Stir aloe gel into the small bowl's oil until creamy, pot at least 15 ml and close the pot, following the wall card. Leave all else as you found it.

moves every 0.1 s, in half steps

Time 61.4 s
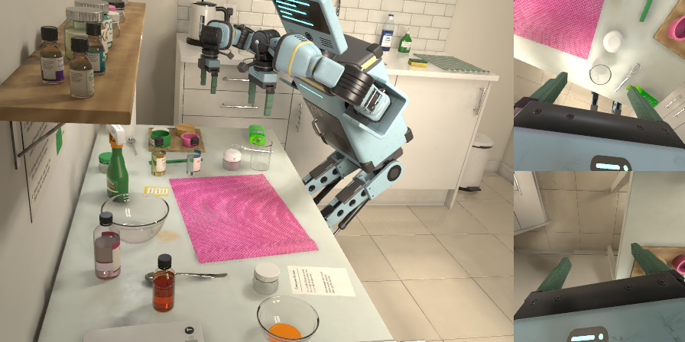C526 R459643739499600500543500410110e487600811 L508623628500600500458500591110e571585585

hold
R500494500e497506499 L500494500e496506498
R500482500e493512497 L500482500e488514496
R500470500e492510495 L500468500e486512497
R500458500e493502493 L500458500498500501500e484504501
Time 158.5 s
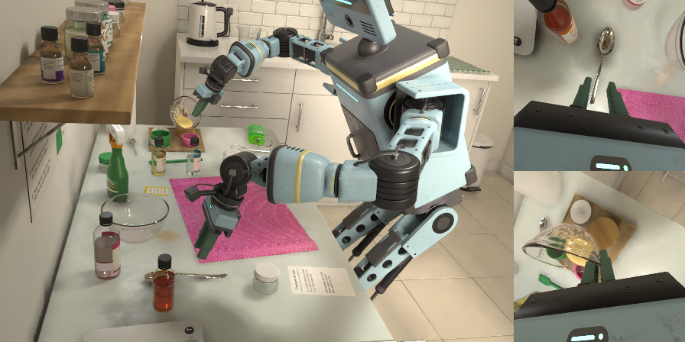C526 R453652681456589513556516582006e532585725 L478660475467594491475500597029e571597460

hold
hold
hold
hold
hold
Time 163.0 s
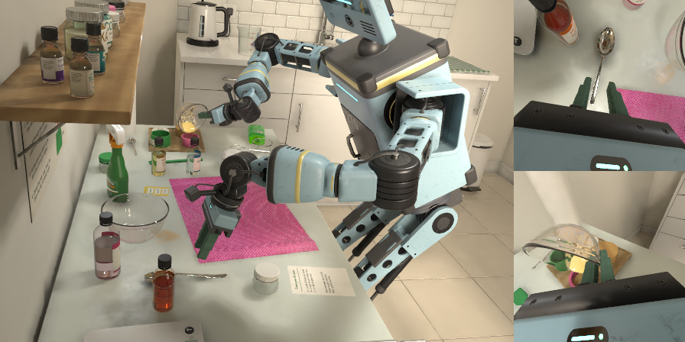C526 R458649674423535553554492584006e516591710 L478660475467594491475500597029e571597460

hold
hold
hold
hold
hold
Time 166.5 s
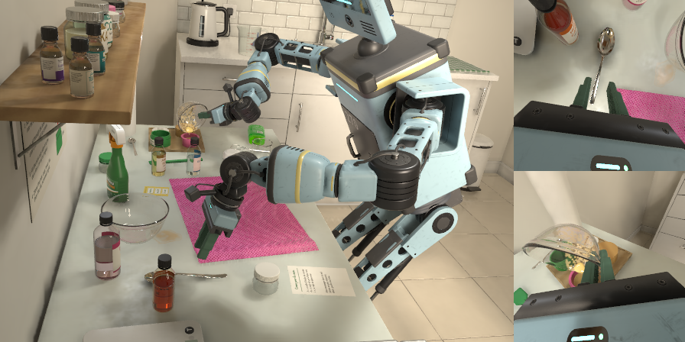C526 R458649674423535553554492584006e516591710 L478660475467594491475500597029e571597460

hold
hold
hold
hold
hold
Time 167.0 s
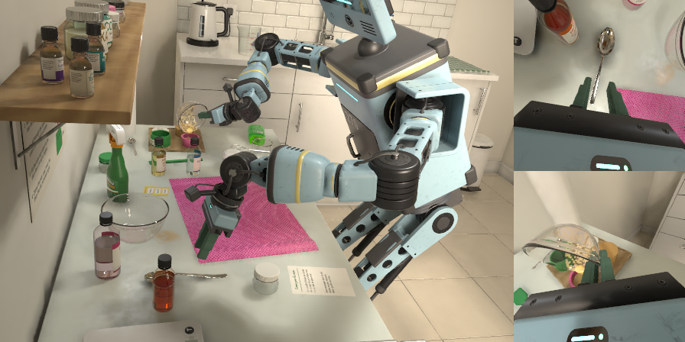C526 R458649674423535553554492584006e516591710 L478660475467594491475500597029e571597460

hold
hold
hold
hold
hold
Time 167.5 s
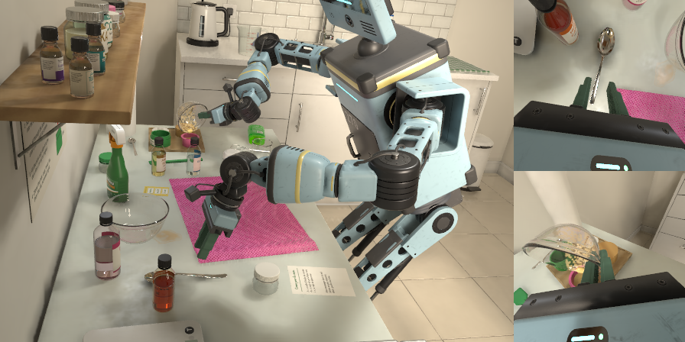C526 R458649674423535553554492584006e516591710 L478660475467594491475500597029e571597460

hold
hold
hold
hold
hold
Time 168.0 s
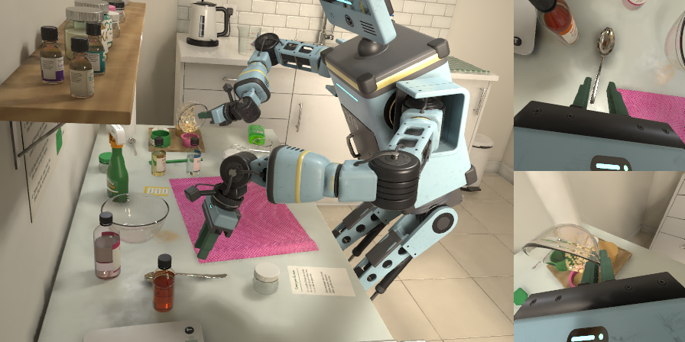C526 R458649674423535553554492584006e516591710 L478660475467594491475500597029e571597460

hold
hold
hold
hold
hold
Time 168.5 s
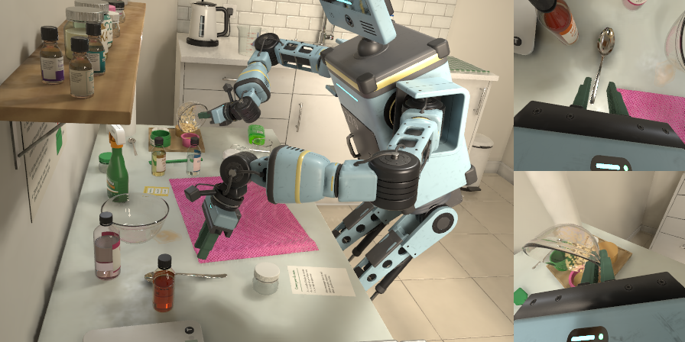C526 R458649674423535553554492584006e516591710 L478660475467594491475500597029e571597460

hold
hold
R494504509484500486500
R487508517466500472500
R485508521458500467500e548476550
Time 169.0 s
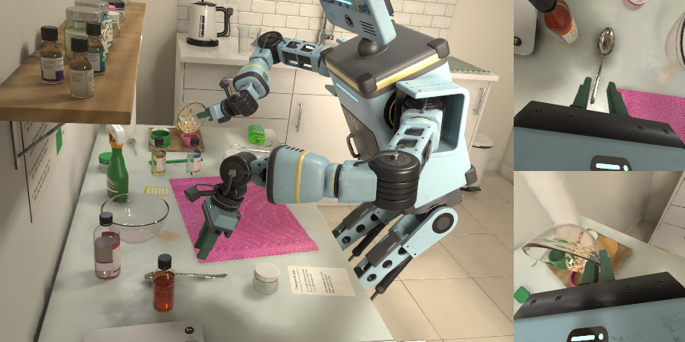C526 R457650676427549548553496585006e520589715 L478660475467594491475500597029e571597460

R486508519458500467500e543474541
R486506516458500467500e539480535
R490504514458500467500e535492530
R489496512458502467500e529494524
R491500513458502467500e519496514
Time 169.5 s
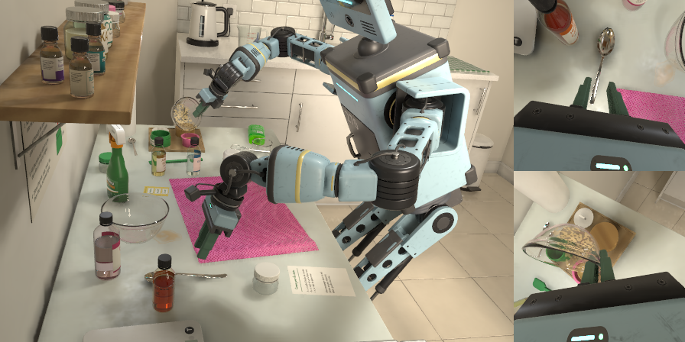C526 R453651680450584521555512583006e530584724 L478660475467594491475500597029e571597460

R493500511458500467500
R494498509458500467500
R496500505458500467500
R498500504460500466500
R498498501460500466500
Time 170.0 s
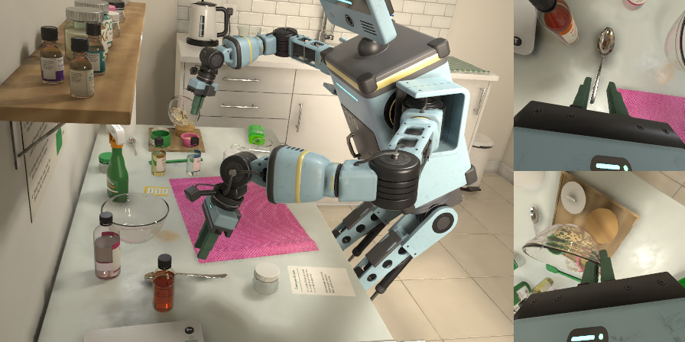C526 R451652683480597485561524576006e531585724 L478660475467594491475500597029e571597460

R499498498458502467500
R502498496458502467500
R504498495458500467500
R504496495460500466500
R507492489461500468500
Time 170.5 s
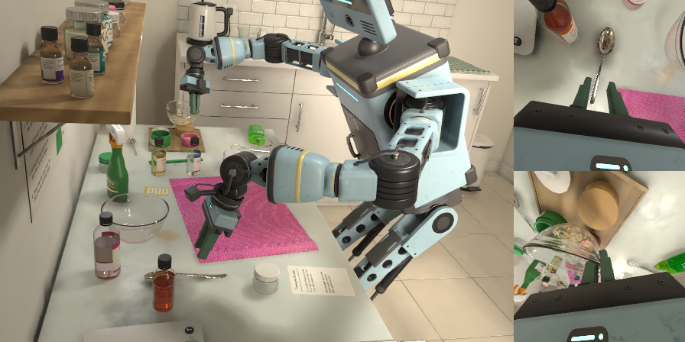C526 R452651682510585449570530565006e522591717 L478660475467594491475500597029e571597460

R523476462475492480500e484502482
R544462434491484494500e510478512
R556462417500480500500e518476521
R561476414500480500500e515484516
R560488412500480500500
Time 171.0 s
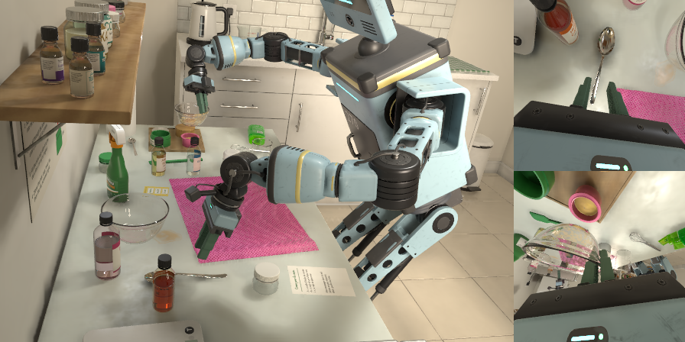C526 R464644665526578443563531571006e522588717 L478660475467594491475500597029e571597460

R559494410498480501500
R561498409498480501500
R559498410500480500500e487496487
R559498410500480500500e480492480
R559500410500480500500e477492475
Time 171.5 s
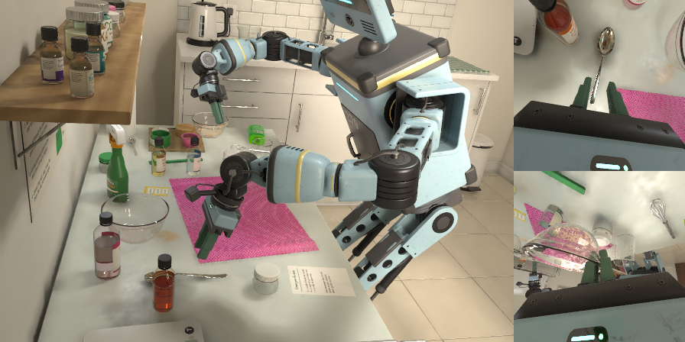C526 R480643640536579450548531582006e520587715 L478660475467594491475500597029e571597461

R560500412497480499500
R557498411497480499500
R559500413500480500500e469498458
R559500410500480500500e463496450
R559502410498480501500e462498441
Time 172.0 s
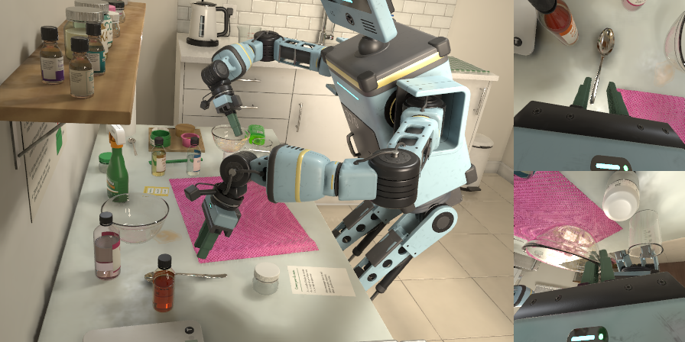C526 R497644616545578457532531590006e512587704 L478660475467594491475500597029e571597461

R560508415499480498500e464504440
R555518415498480501500e464508428
R555544422500480500500e465524423
R544552432497480499500e472528426
R538572448499482498500e479542433
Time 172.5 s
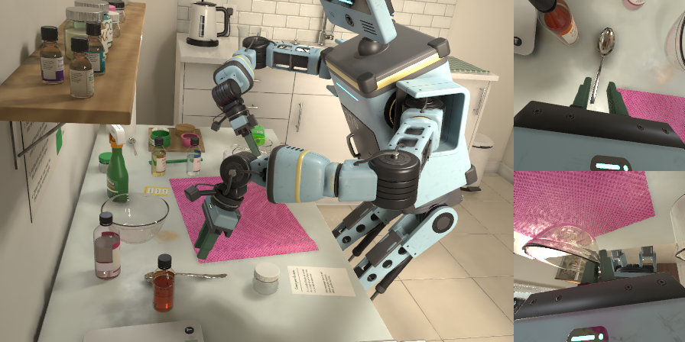C526 R512652594553578467514530594006e503591684 L478660475467594491475500597029e571597461

R522574467498490501500e489544453
R511570484498496501500e497536476
R504546495498498501500
R500524500
R498514501
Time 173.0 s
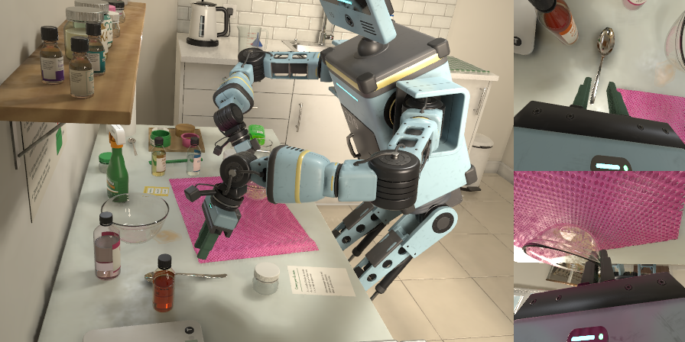C526 R516667589555578470508531595006e501599677 L478660475467594491475500597029e571597460

R500512500
R500506500
hold
hold
hold
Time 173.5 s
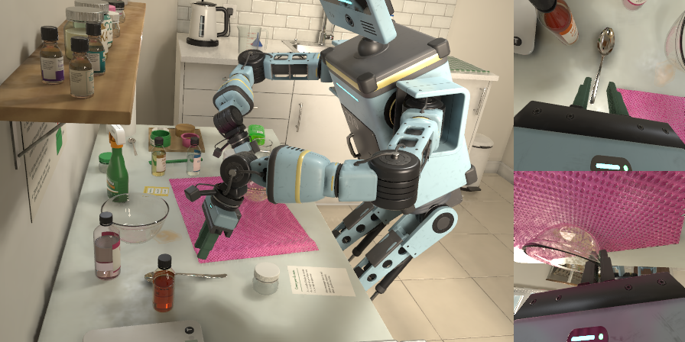C526 R516669589555578469508531595006e501600677 L478660475467594491475500597029e571597460

hold
hold
hold
hold
R500504500502500499530 L500462500
